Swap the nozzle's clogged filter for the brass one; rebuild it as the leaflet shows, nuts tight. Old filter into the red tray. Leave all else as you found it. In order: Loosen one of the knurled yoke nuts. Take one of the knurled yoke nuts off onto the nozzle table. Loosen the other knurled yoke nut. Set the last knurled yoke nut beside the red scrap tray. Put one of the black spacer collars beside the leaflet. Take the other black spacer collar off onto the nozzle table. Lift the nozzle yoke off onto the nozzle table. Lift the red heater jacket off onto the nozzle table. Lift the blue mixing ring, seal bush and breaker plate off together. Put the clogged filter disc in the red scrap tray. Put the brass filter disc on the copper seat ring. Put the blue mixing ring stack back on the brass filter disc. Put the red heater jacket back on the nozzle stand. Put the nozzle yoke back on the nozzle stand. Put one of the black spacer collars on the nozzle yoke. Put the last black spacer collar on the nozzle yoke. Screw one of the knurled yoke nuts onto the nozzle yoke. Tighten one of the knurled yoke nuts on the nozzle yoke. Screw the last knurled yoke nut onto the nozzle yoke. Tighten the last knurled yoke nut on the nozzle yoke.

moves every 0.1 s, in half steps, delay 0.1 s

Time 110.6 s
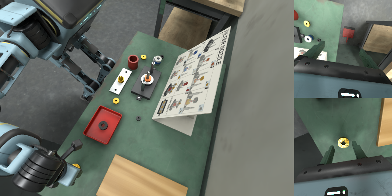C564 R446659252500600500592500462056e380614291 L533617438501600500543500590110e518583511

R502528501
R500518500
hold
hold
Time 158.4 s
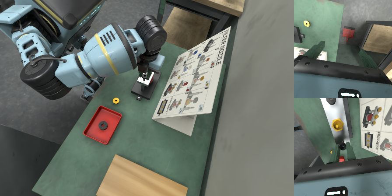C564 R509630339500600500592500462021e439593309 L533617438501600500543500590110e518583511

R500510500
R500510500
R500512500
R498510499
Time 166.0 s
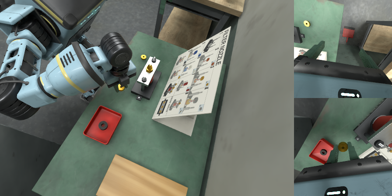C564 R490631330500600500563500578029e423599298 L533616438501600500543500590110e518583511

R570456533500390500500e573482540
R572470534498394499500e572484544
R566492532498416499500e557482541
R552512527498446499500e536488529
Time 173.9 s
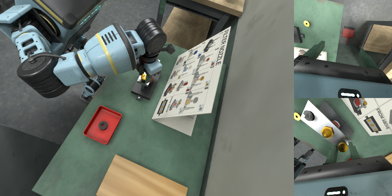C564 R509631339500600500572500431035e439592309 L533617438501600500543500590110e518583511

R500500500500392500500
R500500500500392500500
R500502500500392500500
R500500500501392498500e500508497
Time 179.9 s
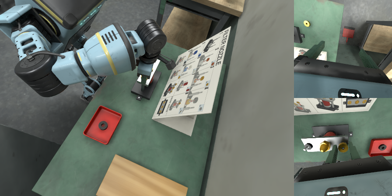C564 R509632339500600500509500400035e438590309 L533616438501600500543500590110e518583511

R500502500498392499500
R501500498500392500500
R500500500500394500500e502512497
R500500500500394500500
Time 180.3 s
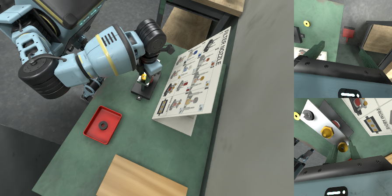C564 R509632339500600500572500431035e439593309 L533616438501600500543500590110e518583511

R500500500500392500500
R500500500500392500500e501508498
R500500500500392500500
R500498500500392500500
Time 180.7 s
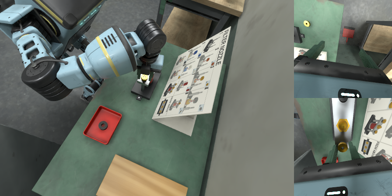C564 R509632339500600500600500505035e439595308 L533617438501600500543500590110e518583511

R500500500500392500500
R500500500500392500500e503506500
R500500500498392499500
R500500500498392499500e498502499
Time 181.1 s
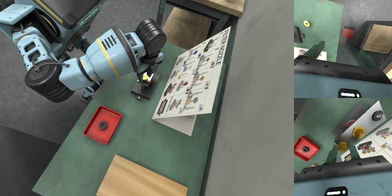C564 R509632339500600500564500577035e440597308 L533616438501600500543500590110e518583511

R498502499500392500500
R501500498500392500500e498502499
R501500498500398500500
R500498500500438500500
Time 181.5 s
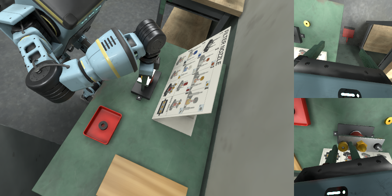C564 R509632339500600500490500599035e440598308 L533616438501600500543500590110e518583511

hold
R500500500500498500500
hold
R500500500500508500488
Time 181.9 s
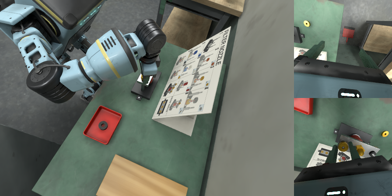C564 R509632339500600500481500598035e440598308 L533617438501600500543500590110e518583511

R500500500500546500500
R500500500500586500500
R500500500500604500500
R500500500500608500500e496484502
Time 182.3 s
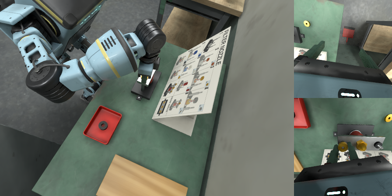C564 R509632339500600500533500594029e440597308 L533617438501600500543500590110e518583511

R500500500500608500492
R500500500502608501500
R500500500502610501500
R500500500500608500500e498486503
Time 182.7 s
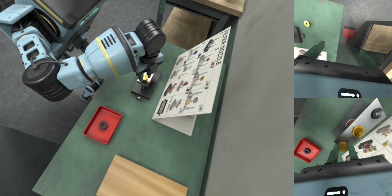C564 R509632339500600500592500540029e439595308 L533617438501600500543500590110e518583511

R502500501500608500500
R502500501500608500500
R502500501502608501500e499486504
R502500501502608501500
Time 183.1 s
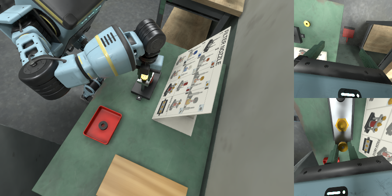C564 R509632339500600500592500460029e438592309 L533616438501600500543500590110e518583511

R502500501500608500500
R502500501500608500500e495484504
R502500501502608501500
R502502501502608501500
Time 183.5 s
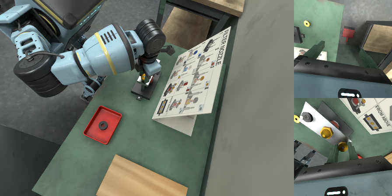C564 R508632339500600500523500403029e437589309 L533616438501600500543500590110e518583511

R502502501502608501500
R502502501500608500500e494482505
R502502501500610500500
R502502501502608501500
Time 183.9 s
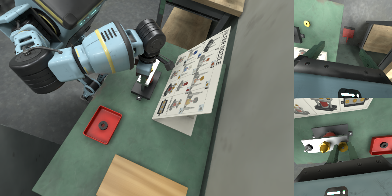C564 R508632339500600500454500411029e437586310 L533617438501600500543500590110e518583511

R502502501502608501500
R502502501500608500500e498480509
R502502501500608500500
R502502501500608500500
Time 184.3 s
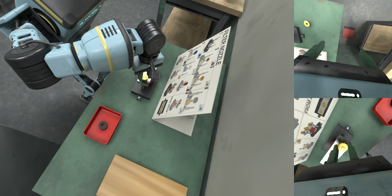C564 R509632339500600500401500483029e436582312 L533616438501600500543500590110e518583511

R502502501500608500500
R502502501502608501500e496478512
R502502501502608501500
R502502501502602501500
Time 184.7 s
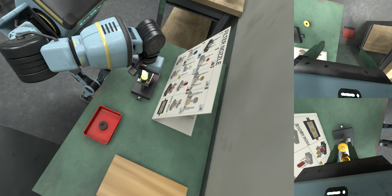C564 R509632339500600500415500552029e435578314 L533617438501600500543500590110e518583511

R502502501500564500500
hold
hold
hold
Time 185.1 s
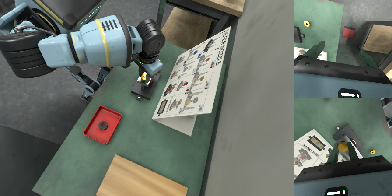C564 R509632339501600500433500574029e434576315 L533617438501600500543500590110e518583511

R500500500500500500500
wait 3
R502500501500454500510e507526488
R502502501500408500506
R500502500500392500500e511548478
R500500500500390500500
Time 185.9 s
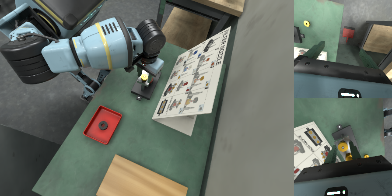C564 R509632339500600500404500529035e436583311 L533616438501600500543500590110e518583511

R500500497500392500500
R500500500498392499500
R500500500498392499500
R500500500500392500500e504510498
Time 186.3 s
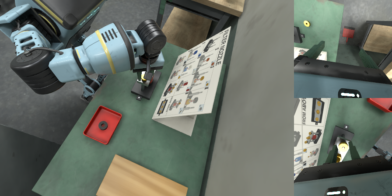C564 R509632339500600500414500449035e437588310 L533617438501600500543500590110e518583511

R500500500500392500500
R500500500500392500500e498502499
R500500500500392500500
R500500500501392498500
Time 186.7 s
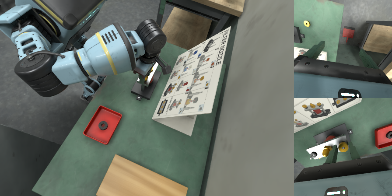C564 R509632339500600500468500405035e438590309 L533616438501600500543500590110e518583511

R500502500501392498500
R500500497498392499500e504510498
R500500500498392499500
R500498500500392500500
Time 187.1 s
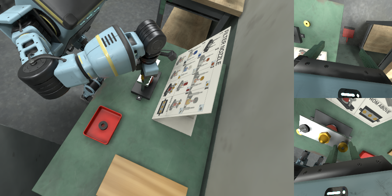C564 R509632339500600500547500412035e439593309 L533617438501600500543500590110e518583511

R500500500500392500500e503506500
R500500500500392500500
R500500500500392500500
R500500500500392500500
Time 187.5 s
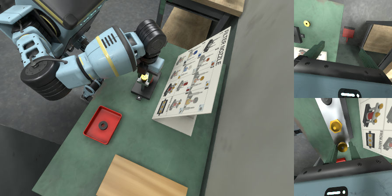C564 R509632339500600500597500475035e439595308 L533617438501600500543500590110e518583511

R500500500498392499500
R500500500500394500500
R500500500500392500500e503506500
R500500500500390500500e497492500
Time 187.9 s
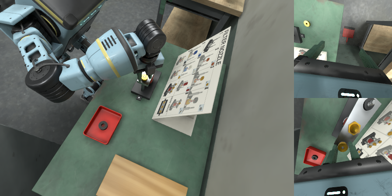C564 R509632339500600500585500553035e440598308 L533616438501600500543500590110e518583511

R498500499500392500500e494486501
R500500500500392500500
R500500500500392500500
R500500500500400500500
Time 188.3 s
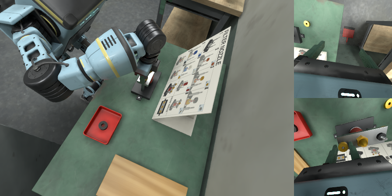C564 R509632339500600500518500598035e440597308 L533617438501600500543500590110e518583511

R501500498498438499500
R500500500e496494499
R500500500500496500500
hold
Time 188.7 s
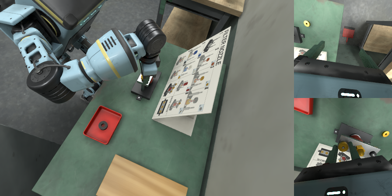C564 R509632339500600500480500598035e440597308 L533617438501600500543500590110e518583511

R500500500
R500500500500508500488
R500500500500546500500
R500500500500588500500
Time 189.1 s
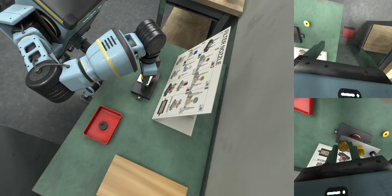C564 R509632339500600500494500600029e440597308 L533617438501600500543500590110e518583511

R501500498500606500500
R501500498500608500500e496486502
R501500498500608500492
R500500500500608500500
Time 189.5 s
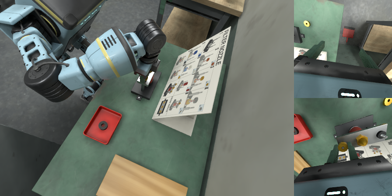C564 R509632339500600500560500580029e439595308 L533616438501600500543500590110e518583511

R500500500500608500500
R500500500500608500500e496488502
R500500500500608500500
R500500500500610500500e495482504
